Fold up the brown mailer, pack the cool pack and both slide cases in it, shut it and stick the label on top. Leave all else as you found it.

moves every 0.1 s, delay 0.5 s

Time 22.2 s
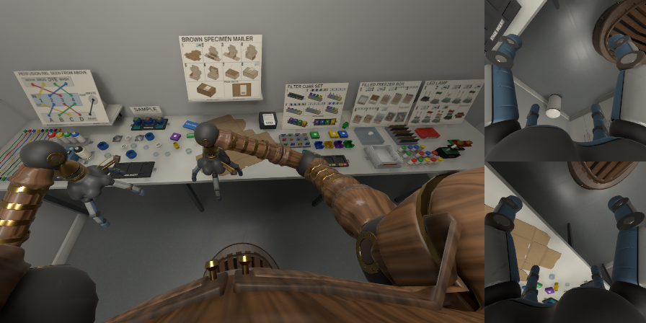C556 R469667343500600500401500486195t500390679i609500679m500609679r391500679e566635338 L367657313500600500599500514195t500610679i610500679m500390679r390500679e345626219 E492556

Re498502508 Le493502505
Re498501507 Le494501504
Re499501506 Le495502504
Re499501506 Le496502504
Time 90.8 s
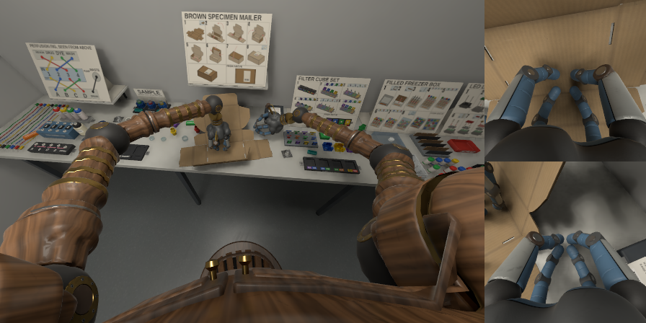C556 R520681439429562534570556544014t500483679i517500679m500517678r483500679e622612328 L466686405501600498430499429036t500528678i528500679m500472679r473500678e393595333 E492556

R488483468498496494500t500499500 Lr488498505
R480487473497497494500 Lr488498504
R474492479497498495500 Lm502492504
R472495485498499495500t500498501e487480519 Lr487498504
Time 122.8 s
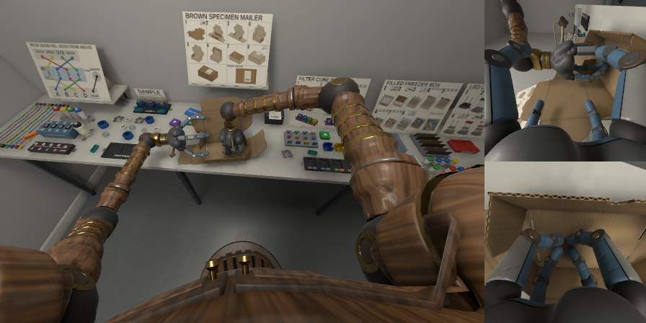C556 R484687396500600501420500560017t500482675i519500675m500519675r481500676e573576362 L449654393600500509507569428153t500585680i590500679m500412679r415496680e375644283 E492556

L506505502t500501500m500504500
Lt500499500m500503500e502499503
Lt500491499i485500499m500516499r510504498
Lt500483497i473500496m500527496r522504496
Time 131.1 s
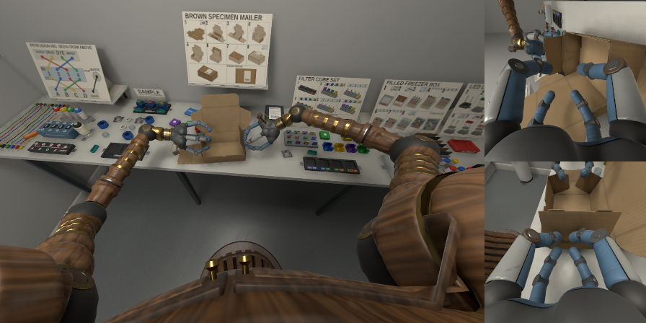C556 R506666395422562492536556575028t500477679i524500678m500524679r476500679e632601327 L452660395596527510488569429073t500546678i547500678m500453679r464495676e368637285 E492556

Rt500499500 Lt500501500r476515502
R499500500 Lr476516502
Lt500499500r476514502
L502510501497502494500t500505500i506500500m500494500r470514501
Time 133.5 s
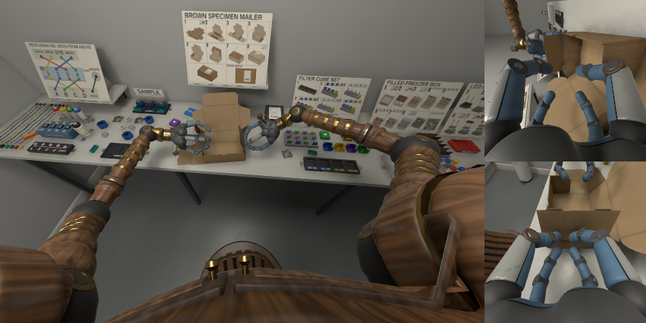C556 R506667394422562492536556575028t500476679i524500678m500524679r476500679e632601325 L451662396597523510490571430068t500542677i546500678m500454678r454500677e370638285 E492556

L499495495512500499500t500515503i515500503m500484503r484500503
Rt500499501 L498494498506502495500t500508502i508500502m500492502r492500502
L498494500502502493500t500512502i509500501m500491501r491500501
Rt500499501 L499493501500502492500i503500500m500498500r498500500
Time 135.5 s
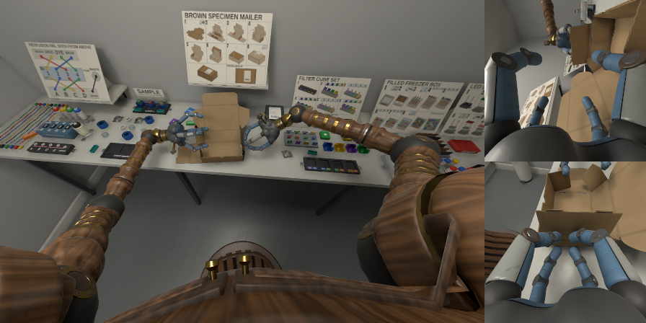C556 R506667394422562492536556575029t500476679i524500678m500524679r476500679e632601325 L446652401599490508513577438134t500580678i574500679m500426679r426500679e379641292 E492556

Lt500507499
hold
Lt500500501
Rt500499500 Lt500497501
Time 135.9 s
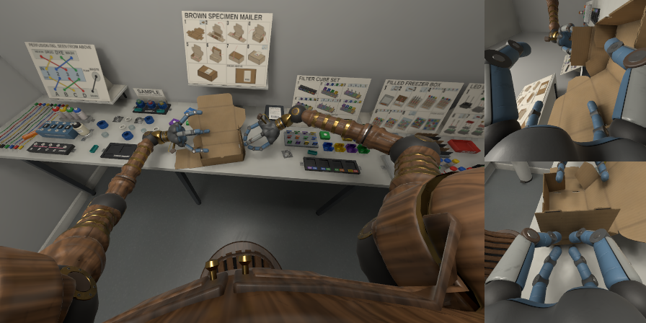C556 R506667394422562492536556575029t500476679i524500678m500524679r476500679e632601325 L445654402599488508514570430184t500607677i597500679m500403679r403500679e380640293 E492556

Lt500496501
Lt500495502
Lt500497502
Lt500498501
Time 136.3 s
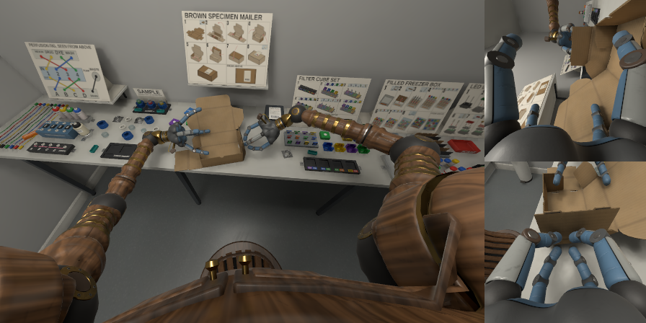C556 R506667394422562492536556575028t500477679i524500678m500524679r476500679e632601325 L445654402599488509514570430195t500616676i610500679m500390679r390500679e380641293 E492556

hold
Lt500499500
R504500500 L499494498t500494500i495500500m500505500r505500500e496496502
R511500500 L499484498e493495500
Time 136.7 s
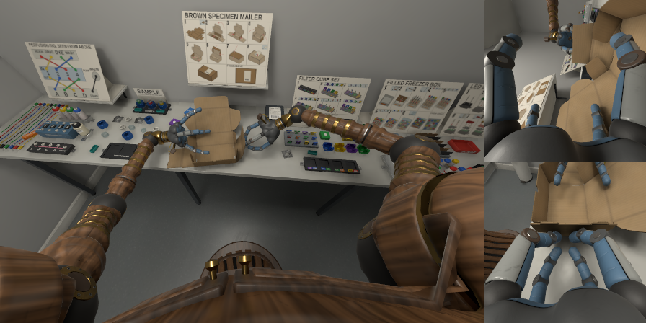C556 R506667394422562492536556575029t500476679i524500678m500524679r476500679e632601325 L446654401599488509515570430195t500612678i610500679m500390679r390500679e380641293 E492556

R518499500 L498478497t500491499i491500499m500509499r509500499e493496498
R521496501 L498478496500500500500t500490499i490500499m500510499r510500499e494496498
R521485501 L497483495t500494502i490500503m500510503r511500503
R519468501e510482497 L497489495500499501500t500504500i499500500m500500499r501500500
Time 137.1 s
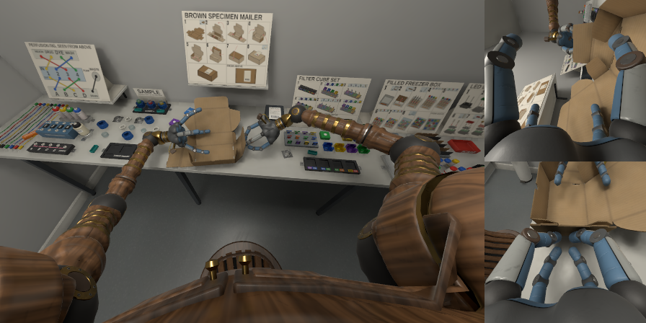C556 R506667394422562492536556575029t500476679i524500678m500524679r476500679e632601325 L446654401599488509515570430195t500610679i610500679m500390679r390500679e380641293 E492556

R512463501503497497500e507473504 L496494494499497504500t500500499i497500499m500503499r503500499
R502472500507493492500e499468514 L493497493498495507500t500493499i493500498m500507498r507500498
R492481500510490490500e491466522 L490500491497495509500t500488499i490500499m500511499r510500499
R487484501510489489500e486466525 L487501490497494510500t500489500i488500500m500512500r512500500
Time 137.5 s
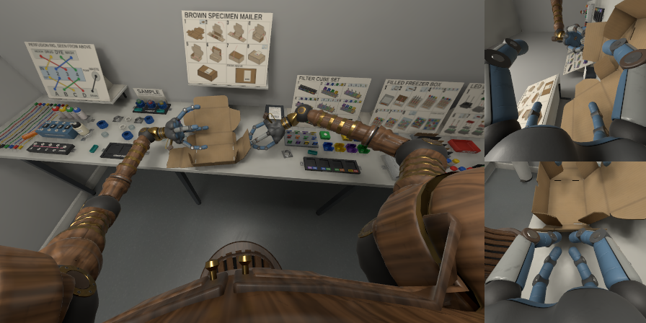C556 R514666395422562492536556575029t500476679i524500678m500524679r476500679e635601322 L445645401599489509515570430175t500597679i598500679m500402679r402500679e376640290 E492556

R485487501510489489500 L486502488498494511500t500492500i488500500m500513500r513500500
R484490501511490489500 L485503487498494511500t500494500i488500500m500512500r512500500
R483493500511490489500 L484503486497494511500t500494500i488500500m500513500r512500500
R483495498510489489500 L483503485497495510500t500493500i495500500m500506500r505500500e481491480
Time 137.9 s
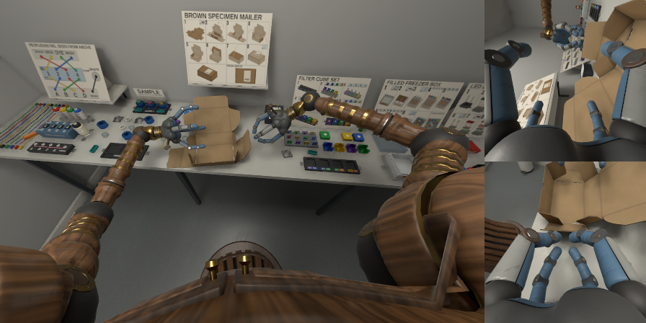C556 R518653395427568492535548581029t500476679i524500678m500524679r476500679e638590323 L443644399599496514513569429165t500594679i591500679m500409679r409500679e372640285 E492556

R483497498509488490500 L483504485497495510500t500491500i493500500m500508500r508500500
R483499498508486492500 L482505485497494511500t500490500r505500500
R483501498507485493500e474488520 L483505484497494511500t500490500i490500500m500510500r510500500
R482501497507485493500 L484505484497495511500t500489500i488500500m500511500r511500500
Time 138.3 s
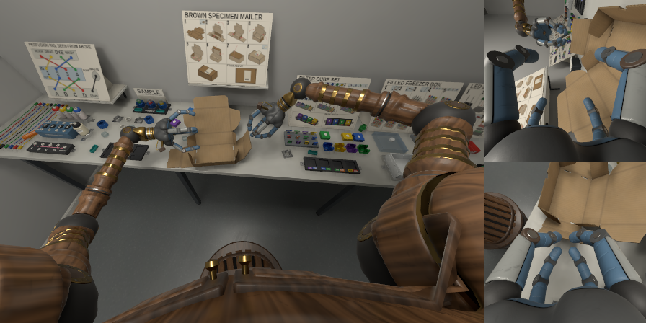C556 R512649396440580493527529592029t500476679i524500678m500524679r476500679e633576332 L437646394596513524509568427140t500583678i577500679m500424678r424500679e365639274 E492556

R481501497507484492500 L484505484498495511500t500488500i488500500m500512500r512500500
R480502497507484492500 L485505484498494510500t500488500i489500500m500510500r511500500e485485481
R480504497507485493500 L487506483497493509500t500489500i488500500m500512500r512500500e485485481
R479504497507485493500 L488506482496493509500t500489500i495500500m500505500r505500500e487488480
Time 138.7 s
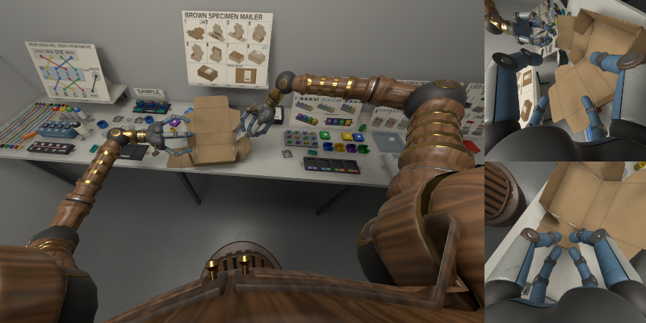C556 R505648396453588493511513598029t500476679i524500678m500524679r476500679e624566341 L429648388590529531505566425119t500572679i569500679m500433679r432500679e357636264 E492556

R480504496507485493500 L488506480496492508500t500489500i493500500m500507500r507500500e490491477
R479504497508485493500 L488505477495491506500t500489500i495500500e491491474
R479505497507485493500 L488507475495490506500t500489500i490500500m500510500r510500500e491491472
R478506496505484492500 L489508475496490506500t500496500i491500500m500509500r509500500e492491472
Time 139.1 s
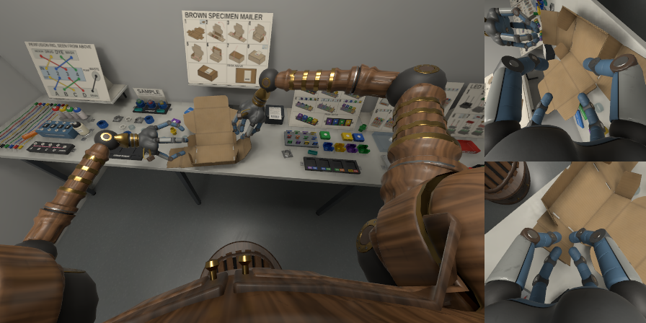C556 R497650395465593493488503599029t500476679i524500678m500524679r476500679e612561348 L422652382582544538502563422091t500557679i555500679m500446679r446500679e350632253 E492556

R476507496504484492500 L490508476496491506500t500492497i486500496m500514496r514500496e494491475
R474509496503484493500 L491509477495491506500t500498500i498500500m500501500r501500500
R474512496503483493500 L494511480495490506500t500494501i496500501m500503501r503500501
R475515495503483493500 L496513485495490506500t500492502i494500502m500506502r506500502
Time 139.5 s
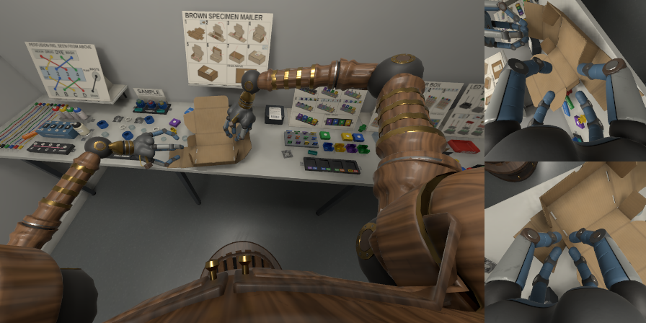C556 R488653394476597497465495594029t500476679i524500678m500524679r476500679e599558355 L416655373571555545506558419069t500543679i546500679m500454679r454500679e345627242 E492556

R479517496503484493500e460506506 L499515492496492506500t500489501i489500501m500510501r511500501
R486520497503484493500e465506504 L502519499496494505500t500488500i487500500m500512500r512500500
R492528498502488495500e473515503 L507524506496496504500t500489500i487500500m500513500r513500500
R498540499501494498500 L511530512497497503500t500494499i493500499m500506499r506500499
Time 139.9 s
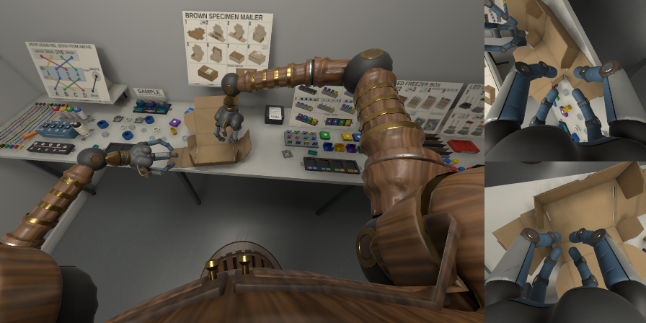C556 R478656393488599497443496582029t500476679i524500678m500524679r476500679e583557360 L411660364558564551514554417053t500536678i536500678m500464677r464500678e343624229 E492556

R501544500t500499500i501500500r499500500e491529500 L511525512498498502500t500496499i494500499m500506499r507500499
R502540499e490525500 L506513506t500494497i490500495m500509495r509500495
R501530498t500499500i502500500m500501500e494518499 Lt500490495i485500492m500515492r515500492
R501521498r499500500e495515499 L500498498t500502501i501500501m500499501r499500501
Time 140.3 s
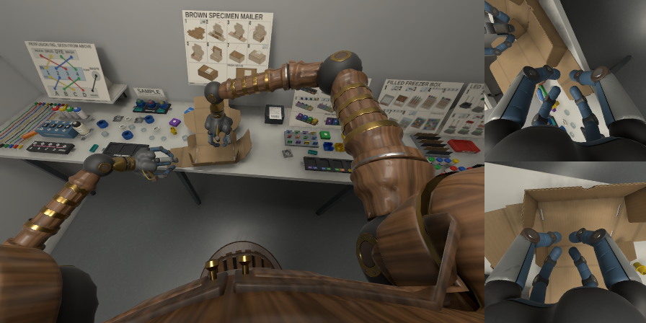C556 R470665392499600500424500565029t500476679i524500678m500524679r476500679e566559363 L410668362547571553520550415029t500523679i525500680m500474679r474500679e343624225 E492556

R501514498e496512499 Lt500499500i498500500m500501500r502500500
R501514498e496511499 Lt500504503i505500504m500495504r495500504
R501516499t500499501r499500501 Lt500500501i500499500m500500501r499500500
Ri501499501m501501501 Lt500503501i504500502m500498502r497500502
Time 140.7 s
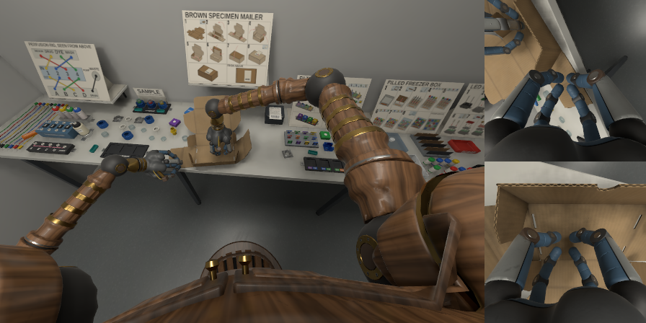C556 R469683392501600499422501563030t500475679i524500678m500524679r475500679e561570363 L413677365545573552520548415011t500515677i515500677m500484676r485500676e345628231 E492556

Rt500501500i499499500m501498500r502500500 Lm500499501
Rt500504498i494499497m500494497r506500497
Rt500507497i490500495m500490495r511500495
Rt500508497i490500495m500490495r510500495
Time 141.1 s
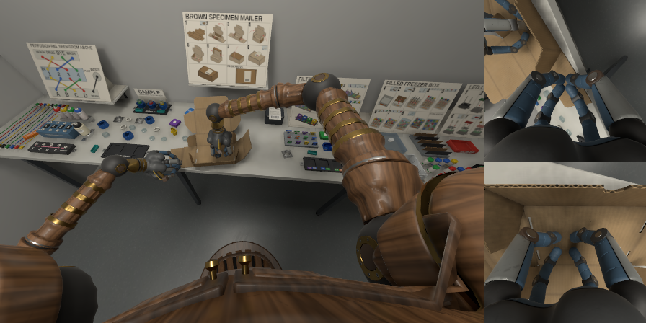C556 R469686393500600500422500563030t500476678i525501678m500525678r475500678e559573364 L413677366545573552520548415012t500515678i514500678m500484677r485500677e345628232 E492556

Rt500509497i489500494m500489494r511500494
Ri491500496m500492496r508500496 L500498500
Rt500499502i496500499m500496499r504500499
Rt500495504i500500501m500501501r500500501
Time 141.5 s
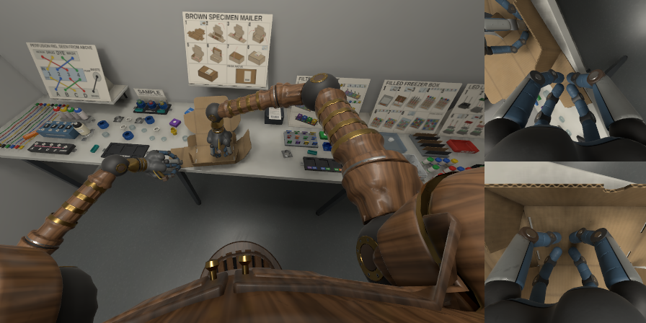C556 R469687393501600499423501563025t500477676i522500676m500521676r479500676e559574364 L413677367545573552520548415015t500517678i517500679m500483679r483500679e345628233 E492556

Rt500494505i503500503m500503503r497500503
Rt500492506i506500504m500506504r494500504
Rt500490506i509500505m500508505r491500505 L501500502500501501500
Rt500489506i509500505m500509505r491500505 L503502514500505501500
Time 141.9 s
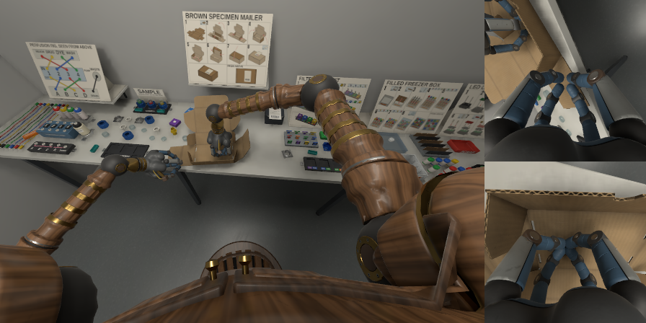C556 R469688393501600500423501563003t500488671i512500671m500512671r489500671e559574363 L413677366545573552520548415015t500517678i517500679m500483679r483500679e345628232 E492556

Rt500489506i509500505m500510505r490500505 L505504526500509500500
Ri510500505 L506502530500513500500
Rt500489507i510500506m500510506r490501506 L506498528500516500500
L510495524501517500500e499487543
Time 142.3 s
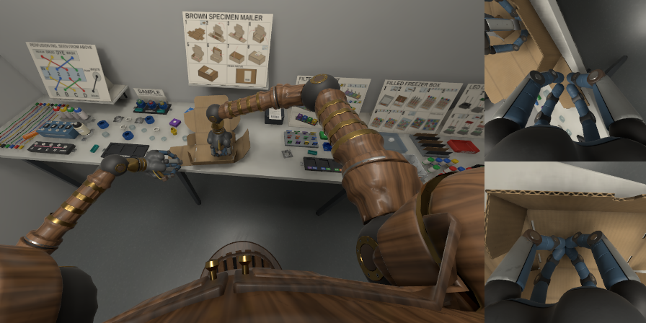C556 R469688393500600500422500563005t500488671i512500672m500512672r488500672e559574364 L413677366545573552520548415015t500517678i517500679m500483679r483500679e345628232 E492556

Rm500510506r490501506 L515494519501517500500e502489541
Ri510501505 L519494515500516500500e505492539
R503511497 L522495511500516499500e508494536
Rt500489506m500510505r490501505 L523495507501516499500
